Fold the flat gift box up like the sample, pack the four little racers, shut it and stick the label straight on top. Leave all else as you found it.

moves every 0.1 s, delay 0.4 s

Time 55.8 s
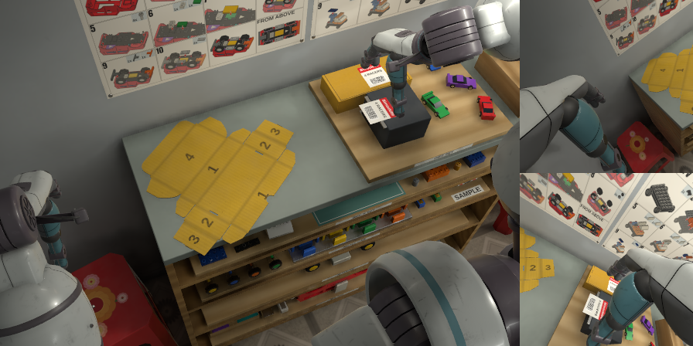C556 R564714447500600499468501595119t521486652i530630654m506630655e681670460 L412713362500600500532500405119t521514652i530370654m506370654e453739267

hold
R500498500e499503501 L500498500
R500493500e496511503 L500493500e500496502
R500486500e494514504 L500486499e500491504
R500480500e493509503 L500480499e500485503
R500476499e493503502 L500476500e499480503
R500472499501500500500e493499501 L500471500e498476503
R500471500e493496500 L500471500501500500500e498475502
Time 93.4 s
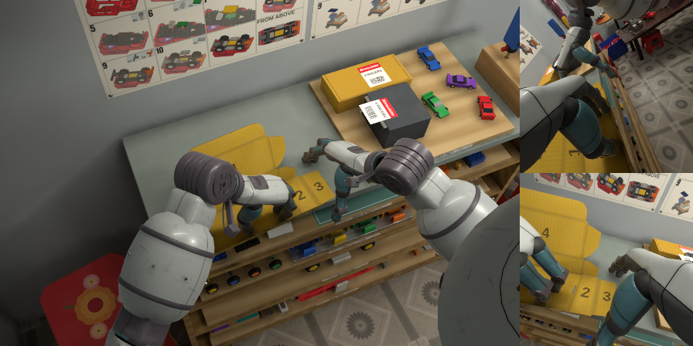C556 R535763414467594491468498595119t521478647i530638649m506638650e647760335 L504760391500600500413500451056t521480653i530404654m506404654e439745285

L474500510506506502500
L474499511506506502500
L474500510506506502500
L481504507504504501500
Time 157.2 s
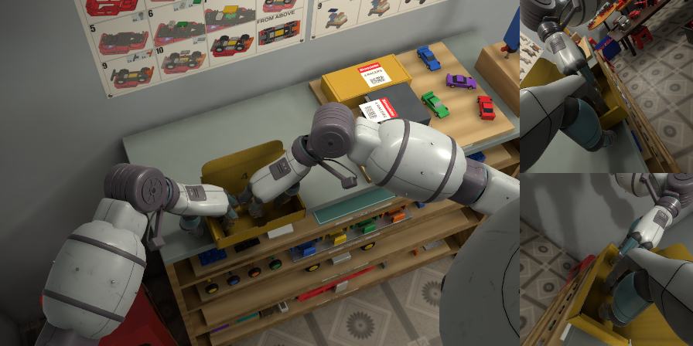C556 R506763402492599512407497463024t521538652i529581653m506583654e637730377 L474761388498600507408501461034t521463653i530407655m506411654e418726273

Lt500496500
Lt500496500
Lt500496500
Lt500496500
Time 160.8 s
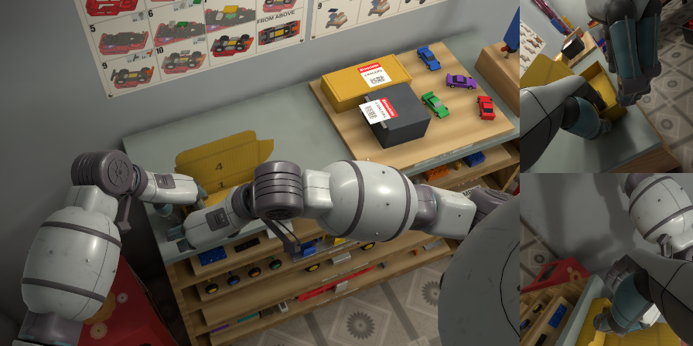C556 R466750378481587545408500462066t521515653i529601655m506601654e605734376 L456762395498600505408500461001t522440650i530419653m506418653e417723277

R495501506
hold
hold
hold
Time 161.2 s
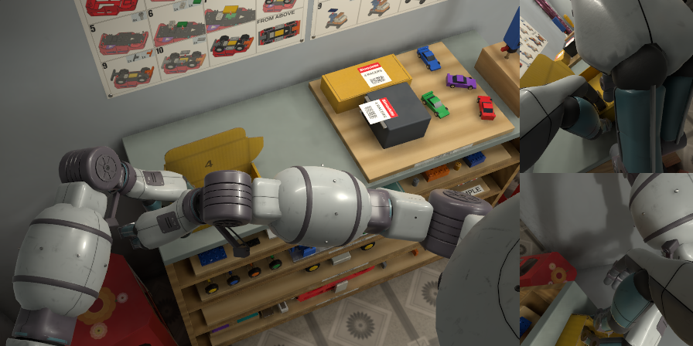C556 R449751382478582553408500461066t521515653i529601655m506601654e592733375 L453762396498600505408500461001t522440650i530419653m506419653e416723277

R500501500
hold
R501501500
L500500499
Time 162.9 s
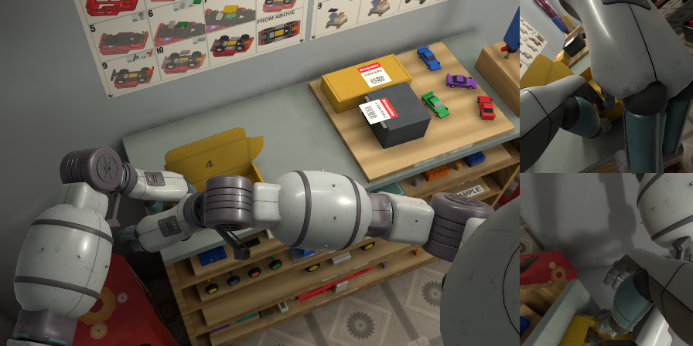C556 R449754382477582553409501459065t517515653i529601655m506601654e593734374 L453762395498600505408500461001t522440651i530419654m506418654e416723277

hold
R501504502t507498501
R503501503t507498500
R504500504t508498500
R503504503
R502507501t506496500
Rt505495500
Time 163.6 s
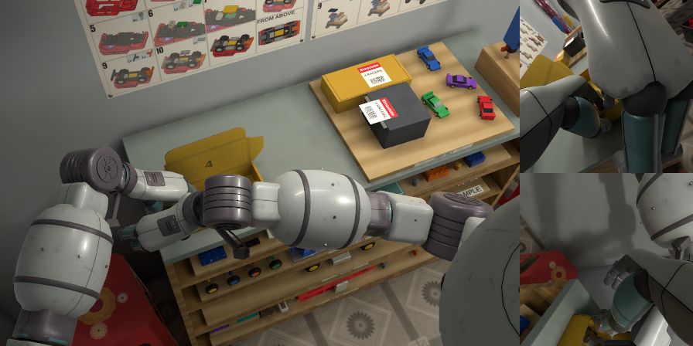C556 R449754382477582553409501459065t519515653i529601655m506601654e593733374 L453762395498600505408500461001t522440651i530419654m506419654e416723277

Rt506494501 L500500501
Rt507493501
hold
R501506502t507493501
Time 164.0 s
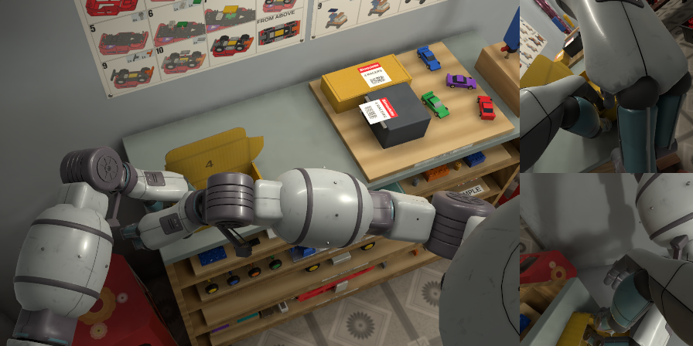C556 R450754383477582553409501459063t521518653i529601655m506601654e594733374 L453762395498600505408500461001t522440651i530418654m506418654e416723277

R501509502t508493501
R501511502
R501512503t509493501 Lt501483493i500513496
R501512503t510493500
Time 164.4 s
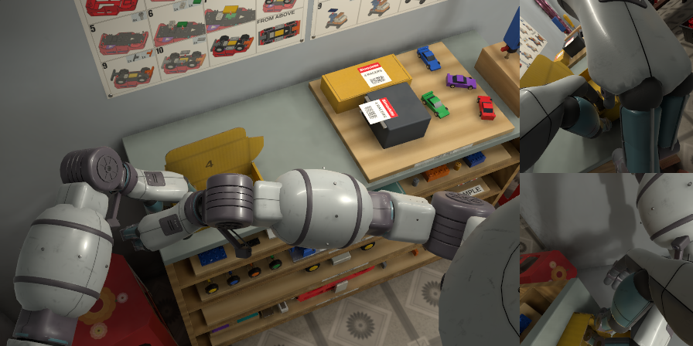C556 R450754383477582553409501459064t520517653i529601655m506601654e594733374 L453762395498600505408500461001t522440651i530418654m506418654e416723277

R502512504
R502513504t511493500
R502513504t512493501
Rt513493501
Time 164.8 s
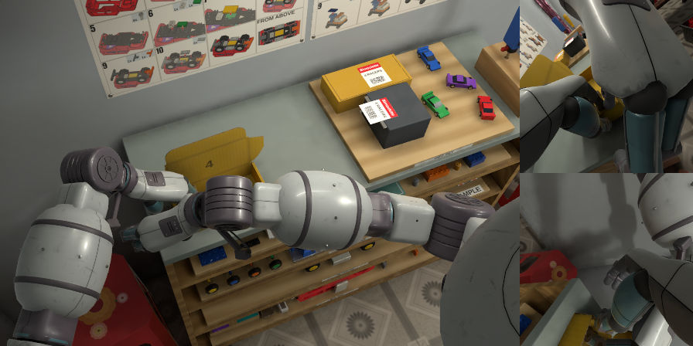C556 R450755382477581554409501459065t519515653i529601655m506601654e594734374 L453762395498600505408500461001t522440651i530418654m506418654e416723277

Rt514493501
Rt515493501
Rt516493501
hold
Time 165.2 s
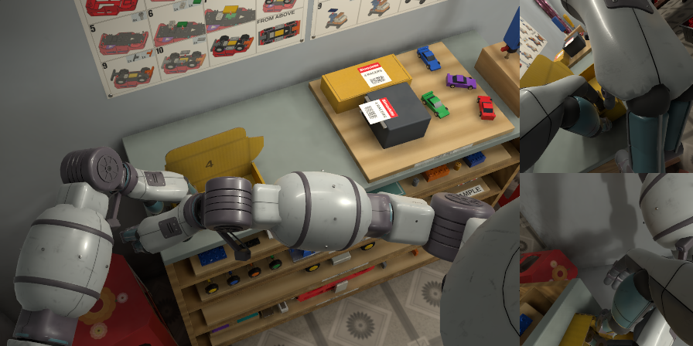C556 R450755382478581554409502459066t518515652i529601655m506601654e593734374 L453762395498600505408500461001t522440651i530418654m506418654e416723277

Rt517493502 Lt501487494i499511496m500508497
Rt518493502 Lt500491496i500509498m500506498
Rt518493501 Lt500494497i500507498m500505498
R502513505t518493501 Lt500495498i500506498
Rt519493500 Lt500496498i500505498m500504498
Lt500497499i500504499
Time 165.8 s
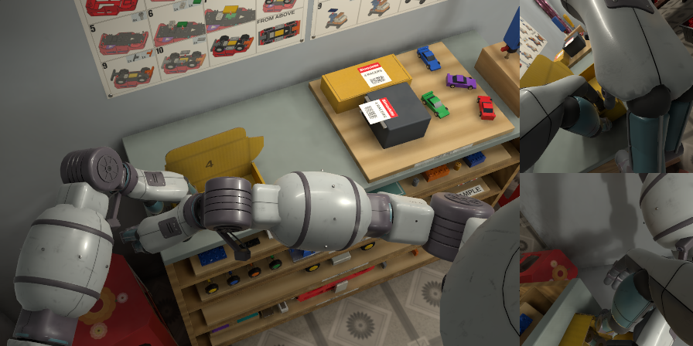C556 R450755382478581554409502459066t518515653i529601655m506601654e593734374 L453762395498600505408500461001t522440651i530418654m506418654e416723277

L499500501
Rt519494500 Li500503499m501503499
Rt519494500 Lt500497499
Rt520494500 Li500503499
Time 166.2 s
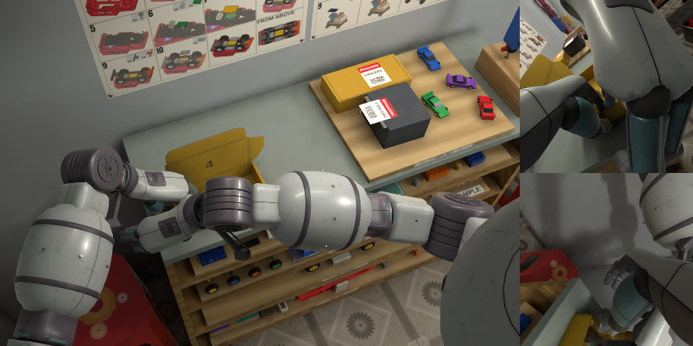C556 R450755382478581554409502459066t520515653i529601655m506601654e593734374 L453762395498600505408500461003t522441651i530418654m505418654e416723277

Lm500503499
hold
R503509500t507500501i500497500m500497500 Lt500498500i500502500m500502500
R506499494t502505500i500493500m500493500 Lt500499500i500501500m501500500
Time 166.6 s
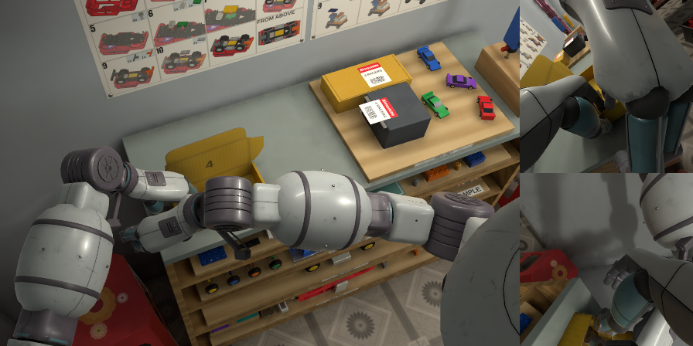C556 R450755383478581554409502459066t520514653i529601655m506601654e593733374 L453761395498600505408500461003t522442652i530418654m506418654e416723277

R508488488t502509500i500490500m500490500 Lt500501500i500499500m500499500
R508477484t502511500i500489500m500489500
R514478488t500510500i500495500m500495500 Lt500501500i500499500m500499500
R529492500499500500500t499503500i500496500m500496500 Lt500501500i500498500m500498500
R544505512498500499500t500503500 Lt500505500i500495500m500495500
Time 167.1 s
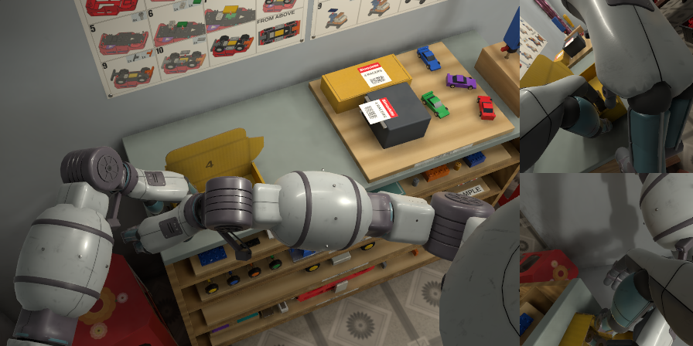C556 R451754381478582553409502459059t521517653i529596655m506597654e595734374 L453761395498600505408500461004t522442652i530417654m506418654e416723277

R554508521497499499500t500500499i500497500 Lt500514500i500491500m500492500
R558506525496499498500t500506499i500495499m500497499 L503495498t500520501i500488501m500489501
R558503527496499498500t500501500i501500500m499500500 L507484491t500524501i500487501m500488500
R557500529497499498500t500502500i500499500m500499500 L508475486t500523501i500487500m500488500
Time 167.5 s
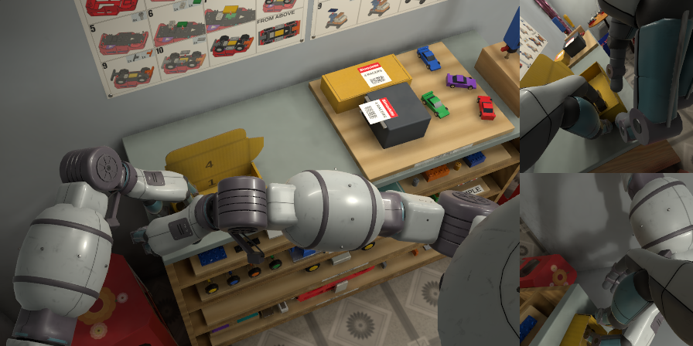C556 R460748378477582552409500459041t521527653i529588655m506588654e604734376 L453761395498600505408500461008t522444652i530415654m506416654e416723277

R556498531497499498500t500499501i500503501m500501501 L507471486t500519500i500488500m500489500
R556496533496499498500i500502500m500501500 L500472488t500516500i500488500m500489500
R555494534496499498500 L490477489t500513500i500489500m500489500
R554493535497499498500 L479483489t500512500i500489500m500489500
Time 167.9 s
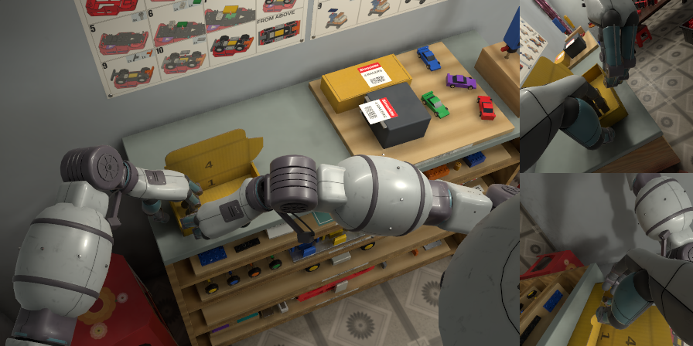C556 R483750389477585548409500458036t522530653i530585654m506586654e629731378 L455757393498600505408500461044t522466653i530401655m506403654e415721275

R553491535497499498500 L473488489t500512500i500490500m500489500
R553491535496499497500 L473493487498496496500t500512500i499493501m500489500
R553490536 L481499485496486490500t500512500i499493500m500489500
R552490536497500498500 L487505486495478485500t500511500i500489497m500489500e494496465
